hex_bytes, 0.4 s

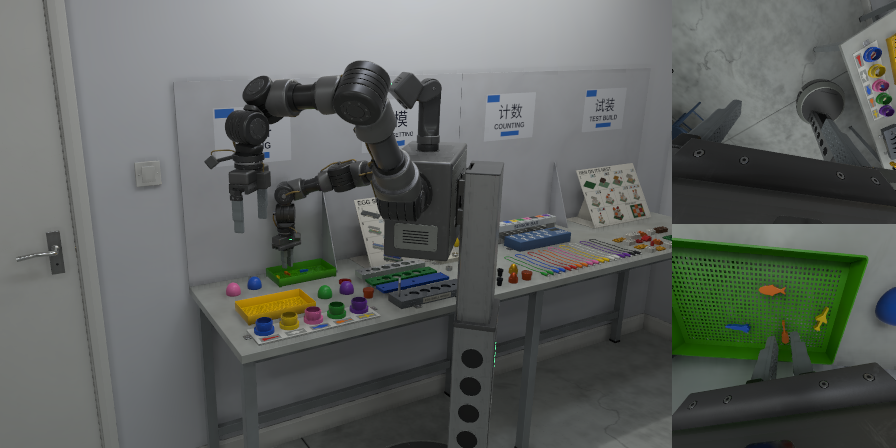R -194 811 2220, 1 100 0, -70 1 -71, 18. L -193 373 1310, 0 100 0, 31 0 95, 110. Base. Camera 1660, 0 28 96, 100 0 0

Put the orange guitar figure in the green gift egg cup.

8008058487E37EF85ED53800800800800800800000800800800
